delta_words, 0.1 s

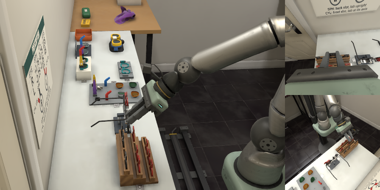R -16 577 768, -71 69 -11, -14 1 99, 21. Camera 766, 2 54 84, 100 -3 0

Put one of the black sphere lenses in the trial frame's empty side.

R right 7 up 16 away 45 close 5
